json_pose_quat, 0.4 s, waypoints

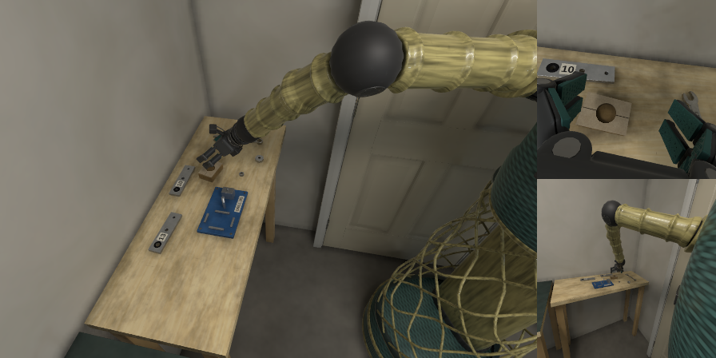R 859 -577 84, 56 -45 -70, -63 -78 0, 106. Base. Camera 849 262 819, -16 -66 -73, -97 24 -1
{"arm": {"position": [0.859, -0.577, 0.084], "rotation": [0.127, 0.869, -0.307, 0.367], "gripper": 0.106}, "base": [0.000, 0.000, 0.000]}

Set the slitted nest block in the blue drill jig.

{"arm": {"position": [0.883, -0.566, 0.052], "rotation": [0.130, 0.868, -0.305, 0.369]}}
